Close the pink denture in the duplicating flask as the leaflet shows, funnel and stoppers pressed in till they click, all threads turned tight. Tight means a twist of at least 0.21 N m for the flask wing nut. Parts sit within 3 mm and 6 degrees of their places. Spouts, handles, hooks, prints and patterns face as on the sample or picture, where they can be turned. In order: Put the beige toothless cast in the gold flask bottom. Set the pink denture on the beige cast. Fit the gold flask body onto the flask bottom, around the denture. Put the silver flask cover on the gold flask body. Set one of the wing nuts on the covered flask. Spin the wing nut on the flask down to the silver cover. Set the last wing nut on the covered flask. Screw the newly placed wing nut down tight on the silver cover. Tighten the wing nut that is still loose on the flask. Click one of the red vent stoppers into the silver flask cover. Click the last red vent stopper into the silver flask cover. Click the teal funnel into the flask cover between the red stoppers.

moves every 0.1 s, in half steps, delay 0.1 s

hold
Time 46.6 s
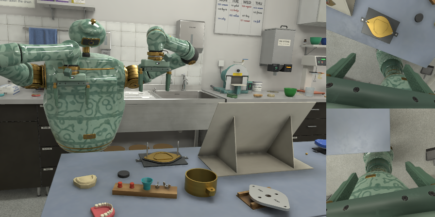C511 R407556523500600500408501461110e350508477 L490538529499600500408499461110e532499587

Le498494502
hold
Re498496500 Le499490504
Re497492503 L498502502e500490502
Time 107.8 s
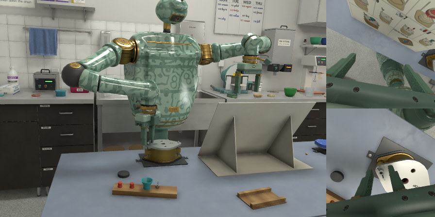C511 R487591511500600500559500581035e416522501 L596538551499600500412499452110e632482615

R494480526500498500500
R484486538500488500500
R479498546500476500500
R497502542500472500500
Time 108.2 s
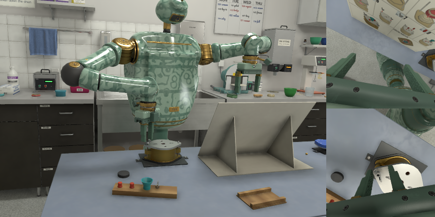C511 R485589516500600500554500584035e414521502 L596538551499600500412499452110e632482615

R520500533500470502500
R541498511500470502500
R549498489500470500500
R536498469500470498500
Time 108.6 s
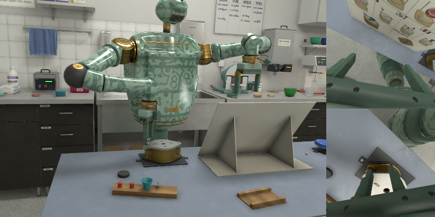C511 R490589521499600500535500594035e423522498 L596538551499600500412499452110e632482615

R516500460500470500500
R485500460500470500500
R462500468500470498500
R444500486500470498500
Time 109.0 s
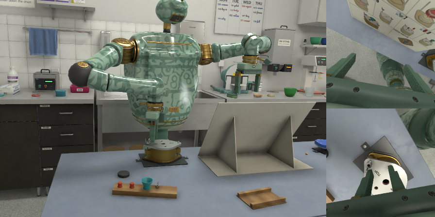C511 R492589515499600500516500599035e423520498 L596538551499600500412499452110e632482615

R438500506500470500500
R451500527500470500500
R474500541500470500500
R505500542500470502500
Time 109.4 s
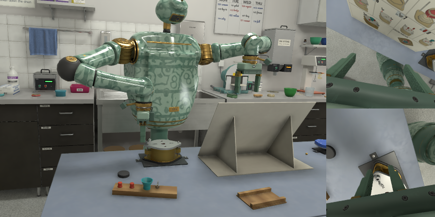C511 R480589516501600500490501600035e411516502 L596538551499600500412499452110e632482615

R528500535500470502500
R546500514500470500500
R548500495500470500500
R533498472500470500500
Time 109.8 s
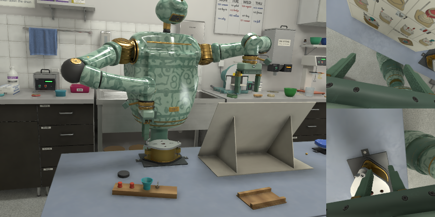C511 R486589521500600500469500595035e421518498 L596538551499600500412499452110e632482615

R509498459500470500500
R483498453500472498500
R462498457500472498500
R447500475500470500500
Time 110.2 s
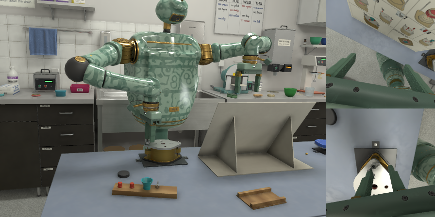C511 R487589513500600500449500586035e417514499 L596538551499600500412499452110e632482615

R444500496498470500500
R460500521498470500500
R480500539500472500500
R506500544500472502500
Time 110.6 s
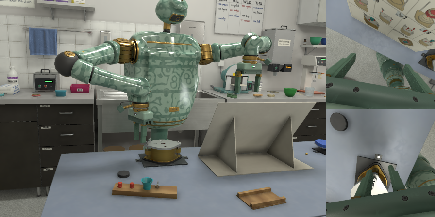C511 R478589513500600499431501573035e409511502 L596538551499600500412499452110e632482615

R527500539500470502500
R541500519500470502500e555504471
R544500496500470500500e550496475
R530500469500470500500
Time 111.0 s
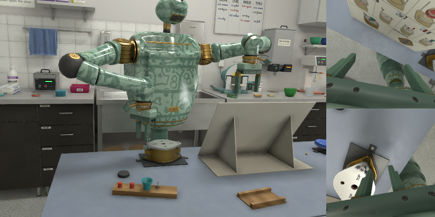C511 R483589519499600500418500557035e419512497 L596538551499600500412499452110e632482615

R512498452500470500500
R489498443500470498500
R470500447500470498500
R458500468500470500500
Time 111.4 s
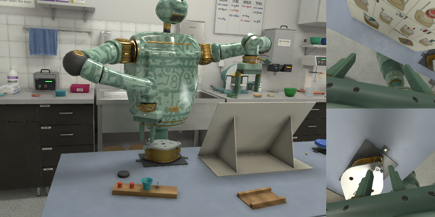C511 R484589509500600500407500536035e416509498 L596538551499600500412499452110e632482615

R456500495500472500500
R466500524500472500500
R481500543500470500500
R503500549500470500500
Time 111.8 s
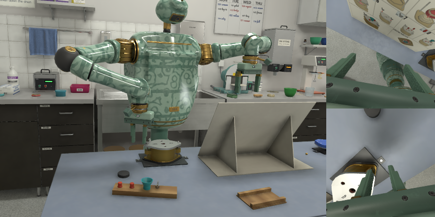C511 R477589510500600500401500516035e410507501 L596538551499600500412499452110e632482615

R522500542500470502500
R537500518500470502500
R543500490500470500500
R533498464500470500500
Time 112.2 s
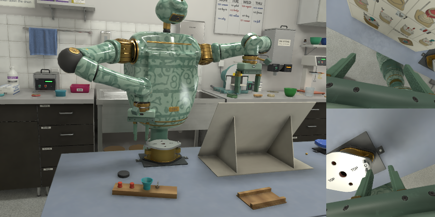C511 R481590516500600500400500497035e416508498 L596538551499600500412499452110e632482615

R520498452500472500500
R513498475500482498500
R511498502
R507498513
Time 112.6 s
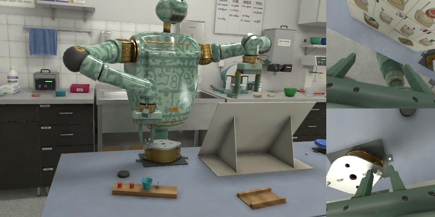C511 R486590510500600500403500477035e421506496 L596538551499600500412499452110e632482615

hold
hold
hold
R498508498500546500480
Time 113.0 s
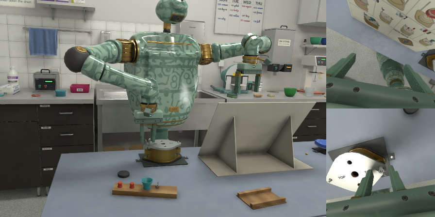C511 R487589511500600500403500477035e421507495 L596538551499600500412499452110e632482615

R496512499500592500500
R496510501500612500500
R496504501500614500500
R496500501500614500500
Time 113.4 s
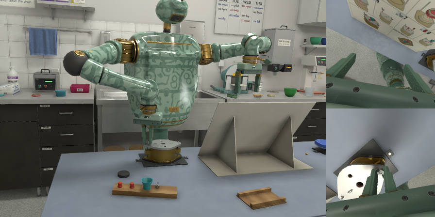C511 R486591511500600500408500539015e419512497 L596538551499600500412499452110e632482615

R498500500500606500500
R498500502500568500500
R498500502500526500500
hold
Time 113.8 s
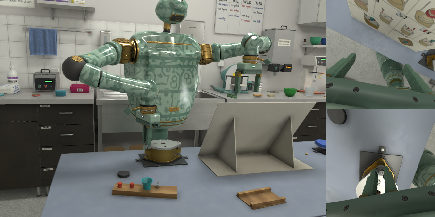C511 R486591511500600500446500584015e418515499 L596538551499600500412499452110e632482615

hold
R500500502500494500513
R500500502500490500500
R500498500500492500500
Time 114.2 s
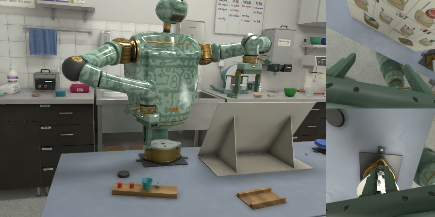C511 R486591511500600500446500584028e418515499 L596538551499600500412499452110e632482615

hold
R500498500500498500500
hold
hold
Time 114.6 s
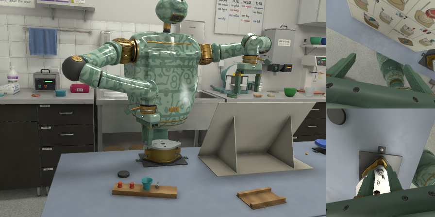C511 R486591511500600500443500582028e418515498 L596538551499600500412499452110e632482615

hold
R500468498
R500440492500502500500
R507436466500510500500
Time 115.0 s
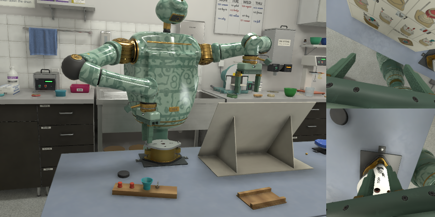C511 R486585510500600500443500582028e417512498 L596538551499600500412499452110e632482615

R512452436500518500513
R518470408500526500500
R521486393500530500500
R524496386500532498500
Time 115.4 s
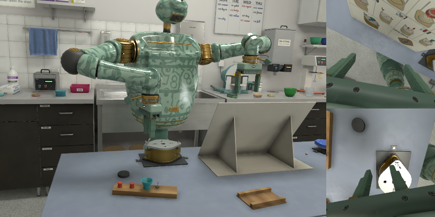C511 R490578492499600500458500591041e419508497 L596538551499600500412499452110e632482615

R523498384500532498500
R523500382500532500500
R523502382498532500500
R524512386498530498500
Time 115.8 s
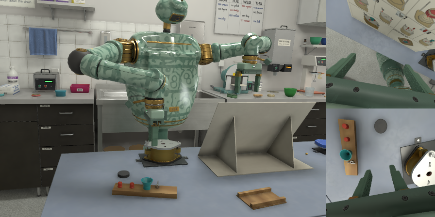C511 R494578471500600501478499597041e425508494 L596538551499600500412499452110e632482615

R521524393498528498500
R518544414498524500500
R513562438496518501500
R507568466
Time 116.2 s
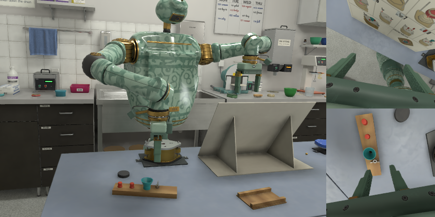C511 R498587450500600501498499600041e441513491 L596538551499600500412499452110e632482615

R501562487
R500538498
R500514500
hold
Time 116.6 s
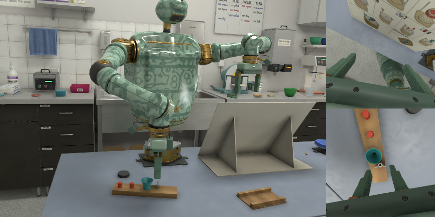C511 R498595448500600500499500600041e445518492 L596538551499600500412499452110e632482615

hold
R498518500500496500500
R498536500500492500500
R500542500
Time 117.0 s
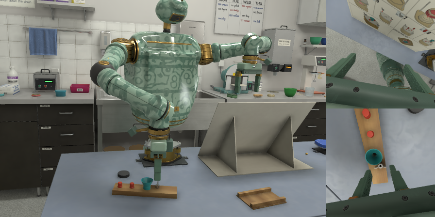C511 R498599448500600500496500600041e446520493 L596538551499600500412499452110e632482615

R500538500
R500528500
R500518500
R500508500
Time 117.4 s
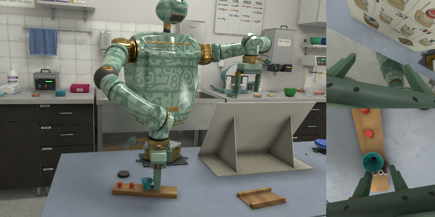C511 R498606448500600500495500600041e448523494 L596538551499600500412499452110e632482615

hold
hold
R500498502500500500485
hold
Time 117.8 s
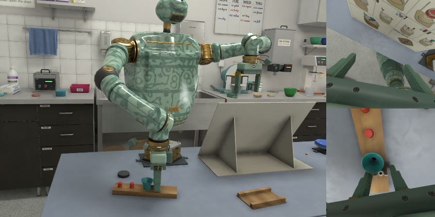C511 R498606448500600500495500600039e448523494 L596538551499600500412499452110e632482615

hold
hold
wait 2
R498466500
R498430500
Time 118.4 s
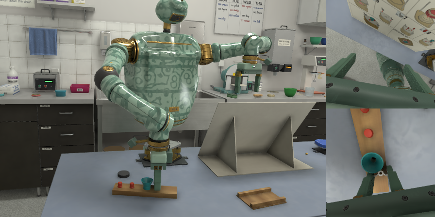C511 R498606448500600500495500600030e448523494 L596538551499600500412499452110e632482615

R498408502
R500408508
R506414525502496500500
R511426549502492500500
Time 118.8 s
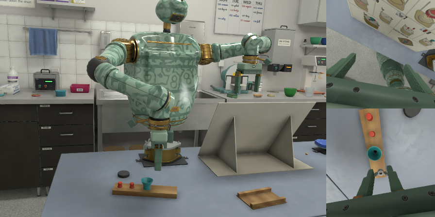C511 R499585450500600499494501600030e441512491 L596538551499600500412499452110e632482615

R520448580500490502500
R527468605500486502500
R531486620502484502500
R532498624502482500500
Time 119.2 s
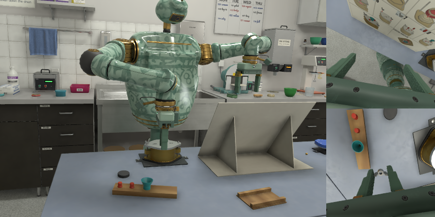C511 R504577469500600499485501599030e436508491 L596538551499600500412499452110e632482615

R532504626502482500500
R532504626502482502500
R532504626502482502500
R534506624502482500500
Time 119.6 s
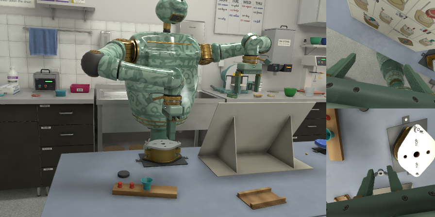C511 R511577495500600499472501596030e440510491 L596538551499600500412499452110e632482615

R532514618502484500500
R527524605500486500500
R519538574500490500500
R512546543502494500500
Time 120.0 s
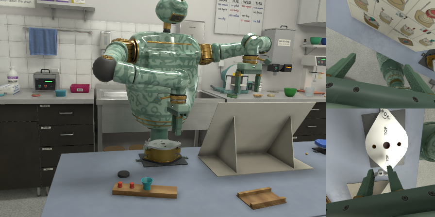C511 R517582516500600499463501593030e450515491 L596538551499600500412499452110e632482614

R504534520
hold
hold
hold
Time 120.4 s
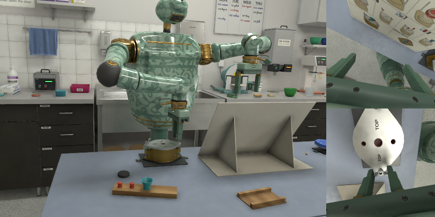C511 R518587519500600500462500592030e451518492 L596538551499600500412499452110e632482615

R506500501
R510504500
R506508501
R502512502
R500516502
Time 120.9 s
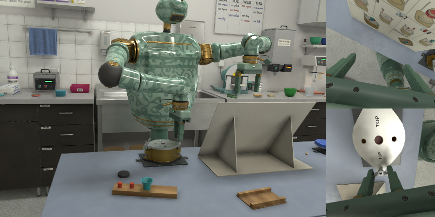C511 R519588519500600500462500592030e452519492 L596538551499600500412499452110e632482615

R498518500
hold
R500504500
R500502500498500500500
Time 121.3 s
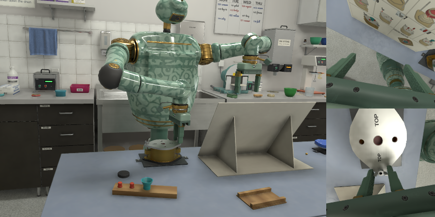C511 R519590519500600500462500592030e452521493 L596538551499600500412499452110e632482615

hold
hold
R500502500500548500500
R500502500500598500500
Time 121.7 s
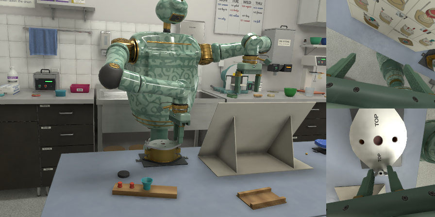C511 R519590519500600500464500593030e452521493 L596538551499600500412499452110e632482615

R502502500500622498500
R502502500500624498500
R502502500500624500500e495520507
R502502498500624500500e500506502
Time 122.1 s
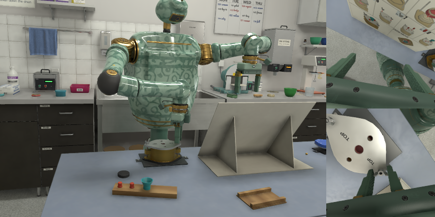C511 R519591519500600500548500588030e451528495 L596538551499600500412499452110e632482615

R502502498500626500500e500502500
R502502498500626500510e498504502
R502502498500624500505e500502500
R500500498498616500500e500498498
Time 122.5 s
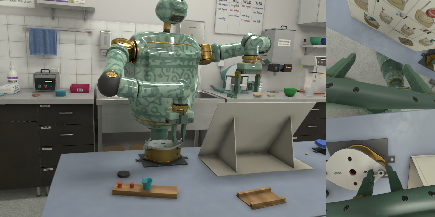C511 R519591519500600500598500517040e451529496 L596538551499600500412499452110e632482615

R498498500498574500500
R500498500500528500500
Re500496498
R500500500
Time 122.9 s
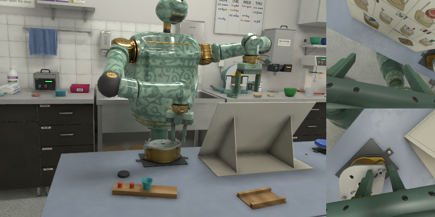C511 R519591519500600500596500473035e451528496 L596538551499600500412499452110e632482615

hold
hold
R508490519
R522482534
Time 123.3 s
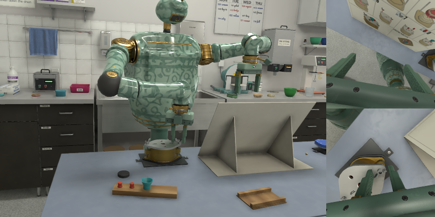C511 R519591519500600500596500474035e452528495 L596538551499600500412499452110e632482615

R536486531500496500500
R544496515500490500500
R539500489500488500500
R528500467500488500500
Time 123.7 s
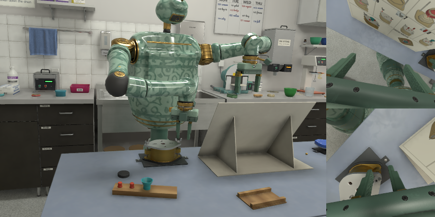C511 R527589524500600500598500478035e461528496 L596538551499600500412499452110e632482615

R506498454500490498500
R487498452500488498500
R469498464500488498500
R458500487500488500500
